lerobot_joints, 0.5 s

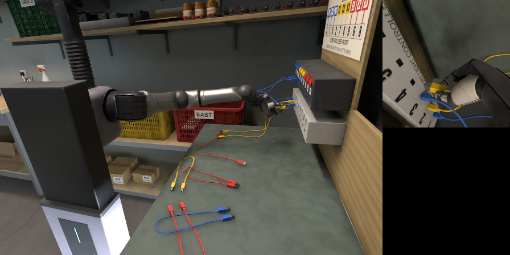R joints 78 10 -97 76 134 -48 146, 477 -681 181, 51 -86 3, 7 1 -100, 2, tips 10 29 105, 13 49 106, 6 37 53, -8 37 47. Torso joints 736. Base. Camera -569 -594 521, 87 30 -39, 30 -95 -7
{"j1.pos": 77.9, "j2.pos": 9.8, "j3.pos": -96.6, "j4.pos": 76.0, "j5.pos": 134.5, "j6.pos": -48.1, "j7.pos": 146.3, "grip.pos": 2, "thumb_x.pos": 10.4, "thumb_y.pos": 28.8, "thumb_z.pos": 104.5, "index_x.pos": 13.1, "index_y.pos": 49.2, "index_z.pos": 105.7, "middle_x.pos": 5.7, "middle_y.pos": 37.5, "middle_z.pos": 52.8, "ring_x.pos": -8.2, "ring_y.pos": 36.5, "ring_z.pos": 47.0, "t1.pos": 735.8, "forward.pos": 0.0, "left.pos": 0.0, "turn_left.pos": 0.0}

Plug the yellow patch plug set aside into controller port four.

{"j1.pos": 79.3, "j2.pos": 12.5, "j3.pos": -95.7, "j4.pos": 71.5, "j5.pos": 132.7, "j6.pos": -46.5, "j7.pos": 147.0, "grip.pos": 0, "thumb_x.pos": 12.4, "thumb_y.pos": 34.7, "thumb_z.pos": 103.6, "index_x.pos": 14.2, "index_y.pos": 42.7, "index_z.pos": 103.7, "middle_x.pos": 5.7, "middle_y.pos": 37.5, "middle_z.pos": 56.0, "ring_x.pos": -8.2, "ring_y.pos": 35.4, "ring_z.pos": 49.6, "t1.pos": 735.2, "forward.pos": 0.1, "left.pos": 0.0, "turn_left.pos": 0.0}
